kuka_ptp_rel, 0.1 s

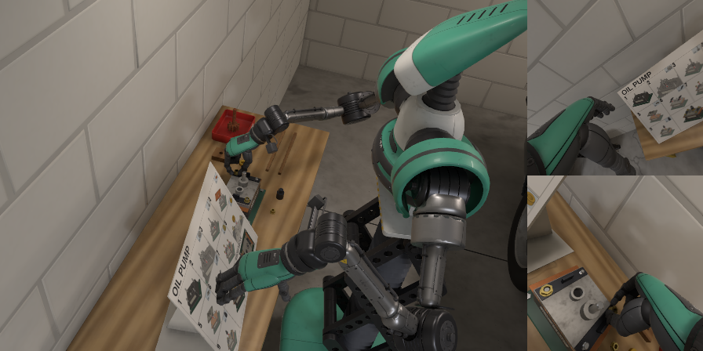R joints 21 36 -36 113 21 -75 35, 470 -142 88, -1 -1 -100, 99 15 -1, 3, tips 17 35 123, 16 61 125, 6 44 67, -10 41 60, -22 40 54. L joints 2 57 41 118 66 -101 4, 373 466 342, 0 0 -100, -100 0 0, 96, tips 15 12 123, 21 -106 124, 4 -106 125, -13 -107 122, -28 -104 102. Torso joints 370. Base. Camera 390 1023 1132, 0 -74 -67, -99 -9 11

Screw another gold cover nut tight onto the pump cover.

R: PTP_REL {A1 2.20, A2 2.17, A3 -0.91, A4 -2.50, A5 10.52, A6 3.32, A7 -13.46}
R: GRIP(8.4)
R: SET_thumb({thumb_x -1.6, thumb_y -1.6, thumb_z 0.2})
L: PTP_REL {A1 -0.01, A2 -0.01, A3 0.00, A4 -0.12, A5 -0.01, A6 0.05, A7 -0.10}
